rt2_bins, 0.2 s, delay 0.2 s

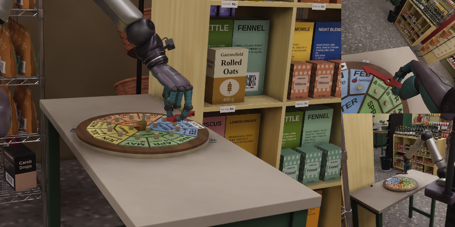R 562 -109 95, 1 0 -100, 53 -85 0, 16, tips 14 27 125, 24 57 126, 6 59 125, -10 43 56, -22 41 51. Base. Camera 15 -1238 437, 41 87 -26, 91 -41 5

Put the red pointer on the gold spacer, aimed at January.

0 112 159 126 128 127 95 253 128 128 128 128 128 128 128 128 128 128 128 128 128 128 128 128 128 128
